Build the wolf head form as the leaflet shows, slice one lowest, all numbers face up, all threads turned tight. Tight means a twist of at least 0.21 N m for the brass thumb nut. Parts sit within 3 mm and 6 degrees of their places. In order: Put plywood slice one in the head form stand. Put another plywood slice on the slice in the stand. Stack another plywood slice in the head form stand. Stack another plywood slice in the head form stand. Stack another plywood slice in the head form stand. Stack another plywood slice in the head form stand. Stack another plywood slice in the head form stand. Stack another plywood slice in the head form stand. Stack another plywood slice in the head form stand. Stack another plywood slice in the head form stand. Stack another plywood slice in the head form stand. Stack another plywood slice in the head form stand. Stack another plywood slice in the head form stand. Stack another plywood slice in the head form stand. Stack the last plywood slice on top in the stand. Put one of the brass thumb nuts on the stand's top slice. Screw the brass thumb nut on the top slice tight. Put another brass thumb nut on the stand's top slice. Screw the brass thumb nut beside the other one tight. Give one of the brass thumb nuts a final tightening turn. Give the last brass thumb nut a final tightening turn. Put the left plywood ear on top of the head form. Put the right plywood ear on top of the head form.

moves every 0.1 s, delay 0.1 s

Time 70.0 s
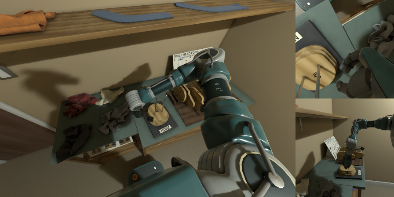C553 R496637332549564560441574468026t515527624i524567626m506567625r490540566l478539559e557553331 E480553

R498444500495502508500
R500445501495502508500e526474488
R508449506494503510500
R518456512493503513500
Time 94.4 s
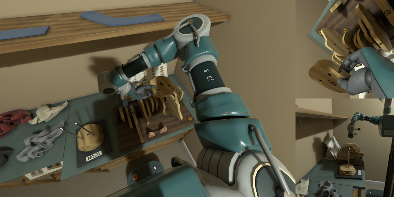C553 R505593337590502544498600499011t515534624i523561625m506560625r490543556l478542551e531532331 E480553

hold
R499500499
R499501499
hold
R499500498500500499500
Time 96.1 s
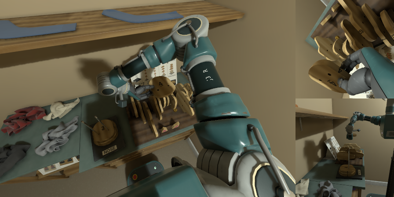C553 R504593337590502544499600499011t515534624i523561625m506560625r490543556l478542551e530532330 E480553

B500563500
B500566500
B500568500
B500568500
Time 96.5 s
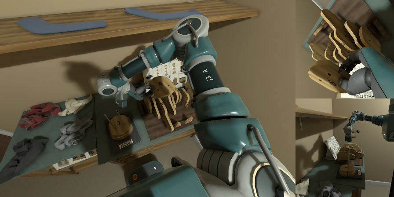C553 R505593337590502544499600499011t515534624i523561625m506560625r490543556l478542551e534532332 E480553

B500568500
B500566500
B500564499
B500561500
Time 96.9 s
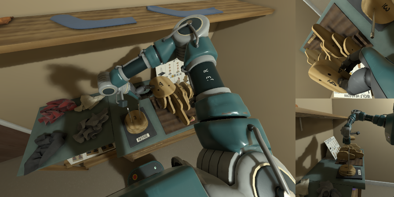C553 R505593337590502544499600499011t515534624i523560625m506560625r490543556l478542551e534532332 E480553

B500558500
B500553500
B500547499
B500541500
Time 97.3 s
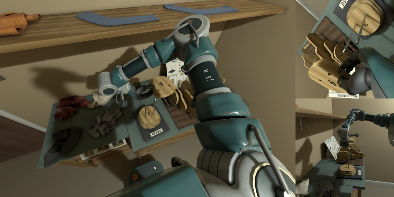C553 R505593338590502544499600499011t515534624i523560625m506560625r490543556l478542551e534532332 E480553

B500534500
Rt501517494m499491496 B500527500
B500519499
B500511500
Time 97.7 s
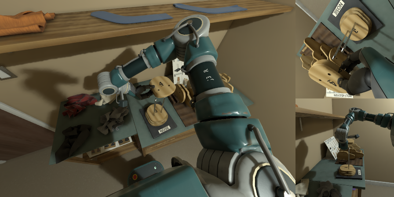C553 R505593338590502544499600499011t515534624i523561625m506560625r490543556l478542551e533532331 E480553

hold
hold
R502510500497501502500e499500500 B500500500
R501519500495502504500e500499500
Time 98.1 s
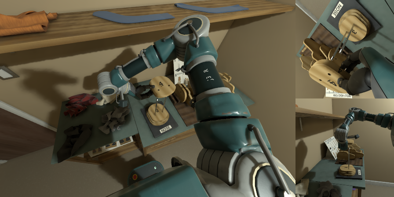C553 R505594337590502544498600498011t515534624i523561625m506560625r490543556l478542551e531532331 E480553

R499521500495502504500e497497499
R499520500496501503500e496497499
R500516500497501502500e497501500
R500513499e498505501
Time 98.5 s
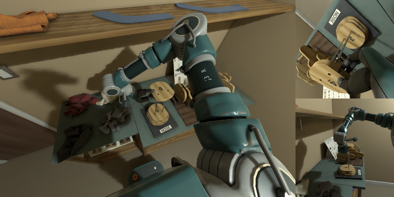C553 R505603338591510541493599491011t515534624i523561625m506560625r490543556l478542551e530531330 E480553

R500507498
R500502498
hold
hold
R498502499
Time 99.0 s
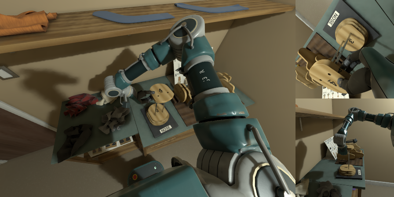C553 R506606338591511541492599490011t515534624i523560625m506560625r490543556l478542551e529532331 E480553

R497504499
R498506498
R499506498
hold
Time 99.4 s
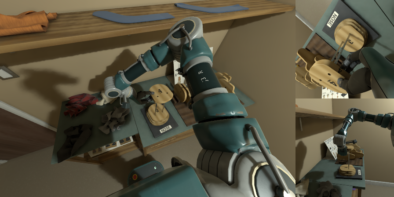C553 R505608338591511541492599490011t515534624i523560625m506560625r490543556l478542551e528534331 E480553

hold
hold
hold
R499503499501500502500
R499519499501500508500
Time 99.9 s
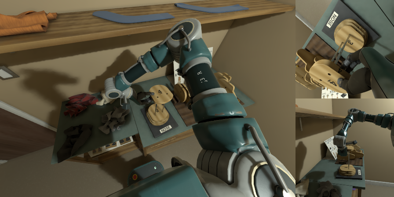C553 R505609338591511541492599490011t515534624i523560625m506560625r490543556l478542551e528534331 E480553

R500538498501500514500
R500548498501500515500
R500548499501500513500e508522503
R499544499501500508500e501523502
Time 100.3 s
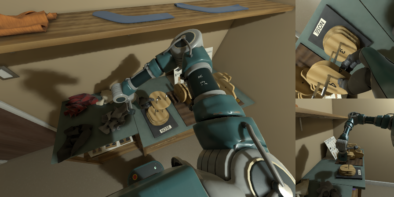C553 R505626338587527540474596492011t514534624i523560625m506560625r490543556l478542551e532541332 E480553

R498539498e501530502
R498537498
R499535499e499532499
R499531499e498527498
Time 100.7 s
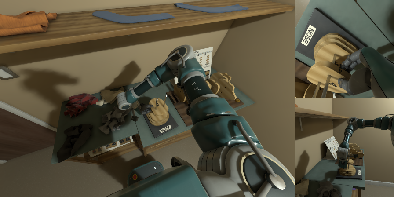C553 R505643338586530540470595493011t514534624i523560625m506561625r490543556l478542551e532553333 E480553

R499525498500500501500t502513496i499494498m500492496e497519498
R498514498499500503500t501504499i500498499m500497499
R498505499498500505500t500499500i500501500m499500500
R498499499498500506500t500499500i500501500m500501500
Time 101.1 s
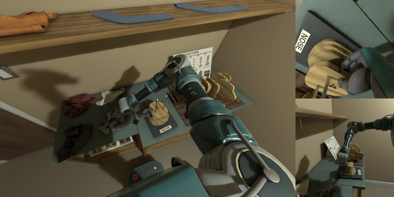C553 R505652338586532540469595492012t514534624i523561625m506561626r490543556l478542551e531562332 E480553

R497498499498499505500t500501500i500499500m500500499
R497500499498499505500t500501500i500501500m500500499
R498501499497500506500t500499500i500502500m500501500
R498502499497501506500m500501500
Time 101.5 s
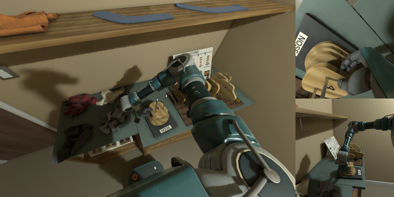C553 R504652338583540540462592489016t514532624i524562625m506563625r490543556l478542551e535561333 E480553

R498502499498500505500t500499499
R498502498498500505500i500499499m500500499
R498501498497500506500i500498500
R498501499497500506500
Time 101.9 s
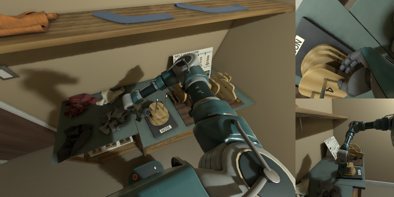C553 R503654338579549537453587485018t514531623i523563624m506564625r490543556l478542551e539561332 E480553

R498501499498500505500t501499501i500503501r500498510l501497509
R498501499498500505500t501504500i500501500m500498500r500498509l501497508
R497500499497500505500t501500500m500499500r500499508l500498507
R498500499497500505500t501503500i500497500m500499500r500500502l500500502
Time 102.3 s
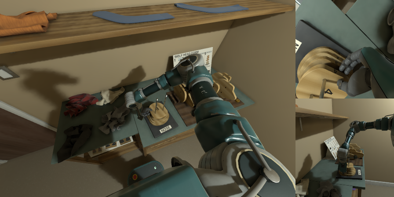C553 R502655338574557535446582482017t515532624i523564625m506564625r490540564l479539558e543561332 E480553

R499501499498500506500t501507498i500494499m500496499r500500499l500501498
R499501498498500506500t500499500i500500501m500500501r500500501l501500500
R499500498497500505500t500497501m500501501l500500501
R499500499498500503500i500503501
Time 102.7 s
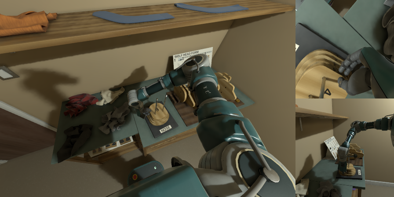C553 R501655338569564533440577479012t515534623i524561625m506562625r490540565l479539559e548561332 E480553

hold
Ri500500499
hold
R499498498t500498500i500502500m500502500
R495490496t500495500i500505500m500504500
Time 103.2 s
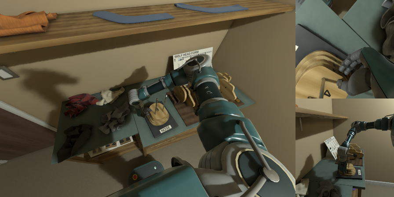C553 R501655338568566532438575478017t515531624i523563625m506563626r490540566l478539560e550561331 E480553

R491479494e496487502
R490467494500500503500e503480501
R492458496500499505500t500499500
R495450497500499507500
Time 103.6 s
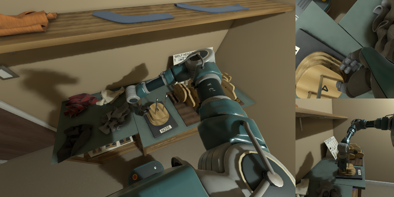C553 R498645336566568533436573478026t515526624i523567625m506567626r490540566l478539560e550556332 E480553

R496445497500499508500
R496444497500499508500e522472493
R496444498500499508500e523471491
R497444499500499508500
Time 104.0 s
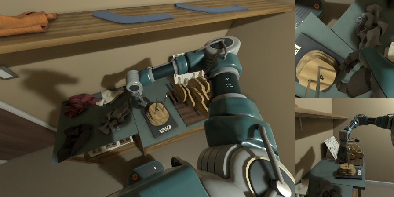C553 R495622336557575534428565476026t515526624i523567625m506567626r490540566l478539560e559545330 E480553

R502446501500498509500
R515454509500498511500
R529465518500498512500
R540478525500498512500
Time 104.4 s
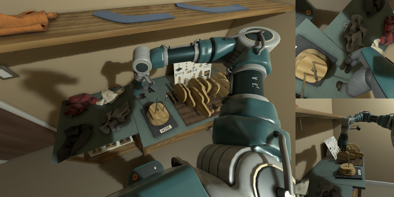C553 R499601339543583536419553474026t515526624i523567625m506567626r490540566l478539560e573536324 E480553

R545488528500498511500e551512466
R546494529500499511500e545513465
R546495530500499511500
R545499531500498512500
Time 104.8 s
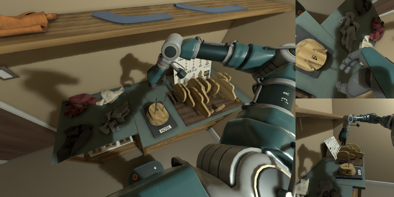C553 R517597351527589536412538472026t515526624i523567625m506567626r490540566l478539560e594541309 E480553

R542505532501497512500t500502500i500498500m500499500
R531517534501498512500t500505499i500499500m500497499r500500499l501500499
R518530535500498512500t500501500i500499500m500499500l501500500
R506539533500498512500
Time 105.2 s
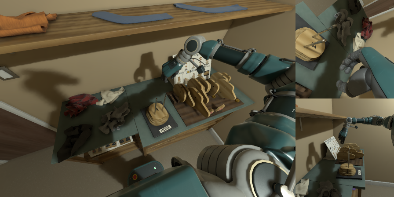C553 R531600364511592537408524470023t515528624i523566625m506566625r490540566l479539560e603547299 E480553

R499543531501498511500e490511514
R496544528501498510500e485511518
R496542525501498509500
R496534520501499508500
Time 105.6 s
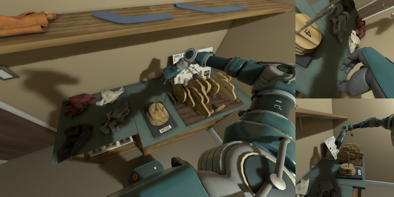C553 R532620379493593537406507467023t515528624i523566625m506566626r490540566l479539560e599552305 E480553

R496525514501499506500
R497513507501499503500
hold
hold
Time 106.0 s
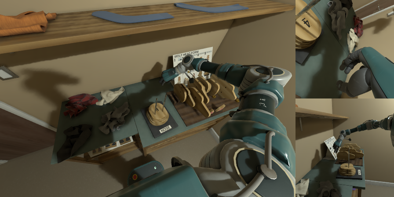C553 R531629385486592538406500466023t515528624i523566625m506566626r490540566l479539560e594557310 E480553

hold
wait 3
R499498499
hold
hold
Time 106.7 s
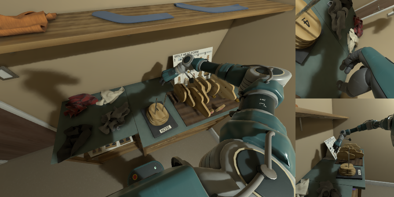C553 R531629385486592538406500466023t515528624i523566625m506566626r490540566l479539560e594557310 E480553

hold
B500499500
B499495500
B499489500
B498483500
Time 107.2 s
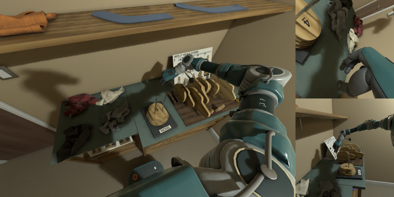C553 R531628385487592538406500466023t515528624i523566625m506566626r490540566l479539560e594557310 E480553

B497478500
B496473500
B496468500
B496464501
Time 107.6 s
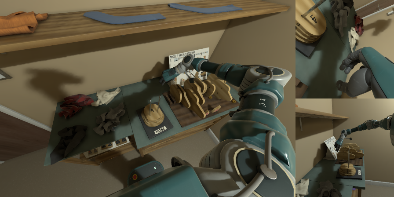C553 R532629385486592538406500466023t515528624i523566625m506566626r490540566l479539560e593557309 E480553

B495461501
B495458500
B494455500
B494453500
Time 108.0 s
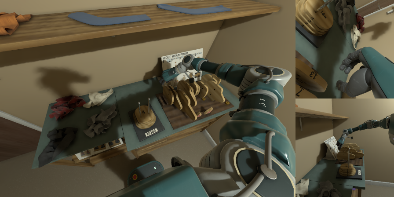C553 R531629385486592538406500466023t515528624i523566625m506566626r490540566l479539560e592557309 E480553

B494452501
B494451500
B494451501
B494452500
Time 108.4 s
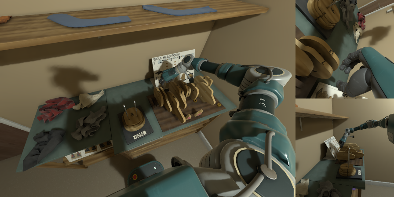C553 R531629385486592538406500466023t515528624i523566625m506566626r490540566l479539560e591557309 E480553

B494454500
B494457500
B495460501
B496463501
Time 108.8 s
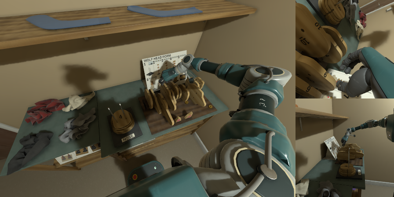C553 R531629385486592538406500466023t515528624i523566625m506566626r490540566l479539560e591557309 E480553

B496466500
B496470500
B497475500
B498481500
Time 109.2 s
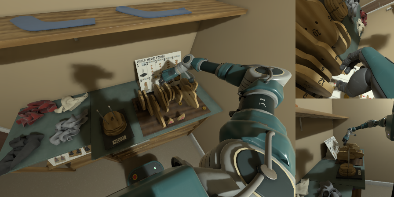C553 R531629385486592538406500466023t515528624i523566625m506566626r490540566l479539560e593557310 E480553

B498487500
B499492501
hold
hold
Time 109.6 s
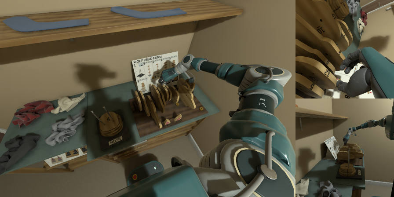C553 R531629385486592538406500466023t515528624i523566625m506566626r490540566l479539560e593557310 E480553

hold
hold
hold
hold
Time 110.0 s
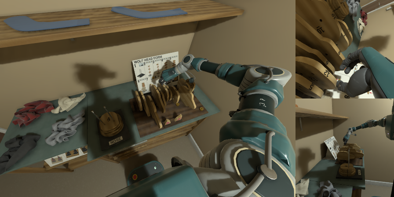C553 R531629385486592538406500466023t515528624i523566625m506566626r490540566l479539560e594557310 E480553

hold
hold
R502505496
R505511493
R505517494
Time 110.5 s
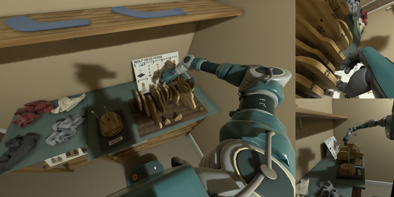C553 R532629385486592538406500466023t515528624i523566625m506566626r490540566l479539560e594558310 E480553

R501519497
R499520498
R498519498t500503500i500498500m500497500
R499512498501501500500t500505500i500496500m500494500
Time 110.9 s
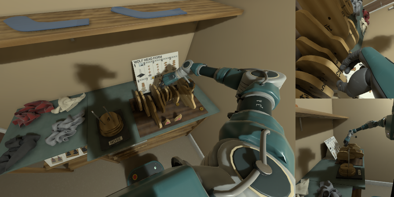C553 R533637384486592538406500465023t515528624i523566625m506566626r490540566l479539560e593561310 E480553

R499504498i500496500
R499500498t500505500i500496500m500494500
Rt500499500i500496500m500499499
R499500499i500496500
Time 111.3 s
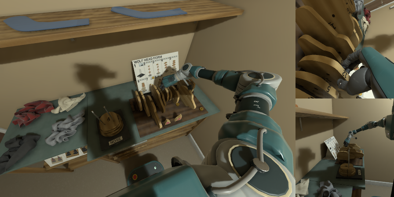C553 R533641384487591539406500466014t515532625i523562625m506560626r490540566l479539560e593563310 E480553

R499500499t500500499i500495500m500500499
Rt501510498i500498499m500495499l500500499
Rt502518495i499496498m500492497r500500497l500500497
R499499498t502523493i498493497m500490496
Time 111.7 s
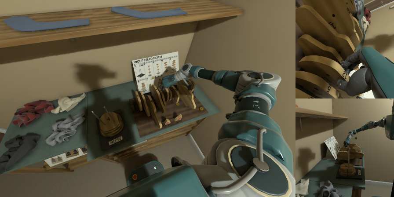C553 R533641384487591539406500466013t515531624i524559626m506559625r490540566l479539560e593563310 E480553

R500495497t502520493i498491497r500500497l501500497
R501491494m499489495r500500497l501501497
R503492487500500500500i499490496
R506496480t501519493r500500497l500500498
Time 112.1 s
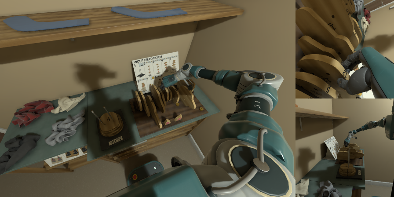C553 R533640383487591538406500466011t516534624i523560625m507559625r490540562l479539556e594562309 E480553

R508498475r500500497l500500498e514493487
R508498474
R508498474
R508499474i498491497r500501498l500501499
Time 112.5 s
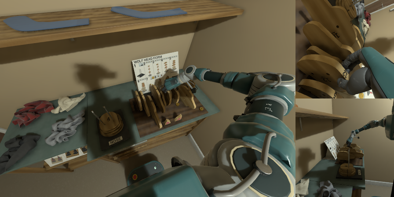C553 R536639374487591539406500466011t516533624i524559625m507559625r490540558l479540553e600559303 E480553

R508499476
R507500478
R505503484r499501499l500501499
R502507491t501515495i499493497m499492496
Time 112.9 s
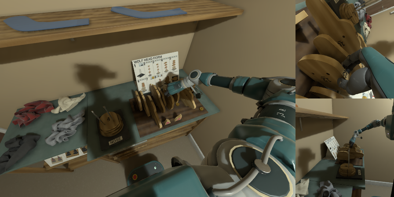C553 R539639364487591539406500466011t516534624i524559625m507559625r491541557l479541552e606557295 E480553

Rt500505499i500498499m500497499r500501500
R500501499t500499500i500501500m500501500r501499501l500499501
Rt500499500i500501500m500501500
Rt500499500i500502500m500502500
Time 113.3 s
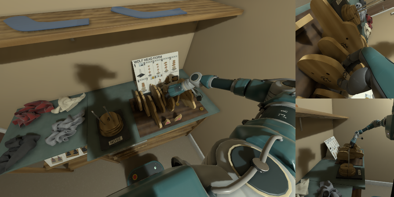C553 R540641362487591539406500466012t515533625i524560625m507560625r490542556l478542551e607558295 E480553

Rt500498500i500502500m500502500
Rt500496500i500504500m500504500
Rt500497500m500504500
Rr499500503l501499502
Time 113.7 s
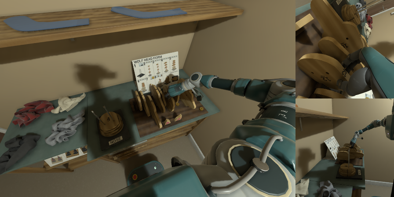C553 R540641362487591538406500466019t515530625i524563625m507563626r491541557l478541552e607558295 E480553

Rr499499504l501498503
Rl501499505
Rr500500505
Rl500500503
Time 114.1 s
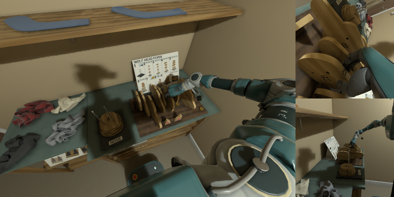C553 R540641362487591538406500466023t515528625i524565625m507566626r490540561l479539555e607558295 E480553

Rr500501503
Rr500500502l500500502
hold
hold
R500489499
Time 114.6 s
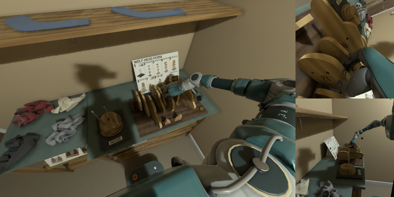C553 R540641362487591538406500466023t515528625i524565625m507566626r490540566l479539559e607558295 E480553

R500478499
R499472501500500499500
R499474504500500497500
R498483513499501493500
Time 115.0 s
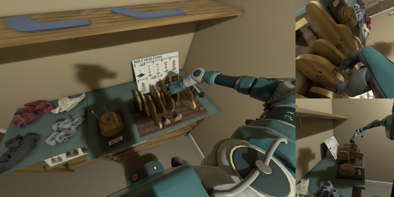C553 R540634363487591538406501466023t515528625i524565625m507566626r490540566l479539560e608556293 E480553

R497493522498501489500
R496498531498501486500e477498532
R496499535498502483500e472495535
R496498535498502483500
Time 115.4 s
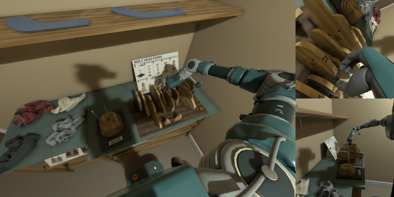C553 R540630374503593536407516467023t515528625i524565625m507566626r490540566l479539560e602556301 E480553

R496498532498501484500
R497499526498501486500
R498499519499501490500
R499499509500501494500
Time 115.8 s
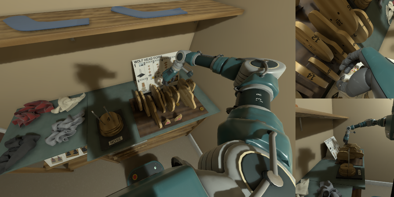C553 R540629387524592532412534468023t515528625i524565625m507566626r490540566l479539560e589554314 E480553

hold
hold
hold
hold
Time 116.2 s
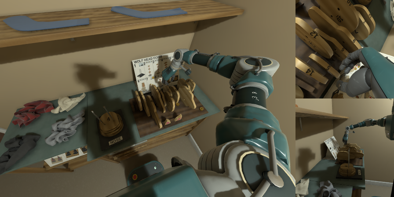C553 R540629388528591532413538469023t515528625i524565625m507566626r490540566l479539560e586553317 E480553

hold
hold
R499500498
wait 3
R499508498
